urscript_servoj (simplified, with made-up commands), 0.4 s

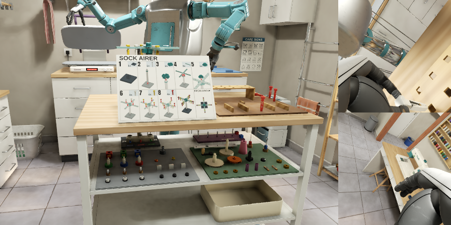R joints 21 68 26 97 70 -100 -3, 389 -551 1311, 0 0 -100, 100 0 0, 96, tips 15 -12 123, 21 106 124, 4 106 125. L joints 87 80 -114 81 128 -83 -148, 301 469 1058, 16 -14 -98, 67 74 1, 7, tips 16 -30 124, 16 -60 125, 7 -45 63. Torso joints 499. Base. Camera 1560 1115 1208, -78 -56 -27, -59 81 2
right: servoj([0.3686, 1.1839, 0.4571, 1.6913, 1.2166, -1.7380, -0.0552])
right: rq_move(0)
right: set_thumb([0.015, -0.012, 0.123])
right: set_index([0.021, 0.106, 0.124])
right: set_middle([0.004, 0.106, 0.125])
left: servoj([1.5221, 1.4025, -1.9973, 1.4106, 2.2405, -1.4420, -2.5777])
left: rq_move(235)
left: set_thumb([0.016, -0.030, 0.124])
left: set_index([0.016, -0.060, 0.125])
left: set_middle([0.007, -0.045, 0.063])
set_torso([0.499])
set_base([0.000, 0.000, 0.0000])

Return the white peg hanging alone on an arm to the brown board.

left: servoj([1.5066, 1.3902, -1.9989, 1.3964, 2.2369, -1.4318, -2.5928])
left: rq_move(255)
left: set_thumb([0.016, -0.040, 0.121])
left: set_index([0.017, -0.051, 0.122])
